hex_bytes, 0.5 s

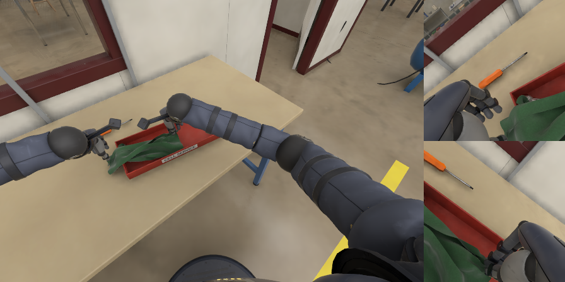R -148 526 462, -1 100 3, -50 -3 86, 0, tips 14 40 125, 21 49 125, 5 50 125, -13 47 121, -27 49 109. L -355 518 359, 4 100 7, 57 3 -82, 32, tips 13 -22 124, 23 -70 127, 4 -70 125, -12 -70 122, -28 -71 110. Base. Camera 586, 0 79 62, 100 0 0

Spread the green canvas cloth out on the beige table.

800800800800800800FF480080080080080080080080080080080080080080080082E7518747A179A7C8A288147F08007ED81A7EC8008008008027F47F48017EE7FF800800800
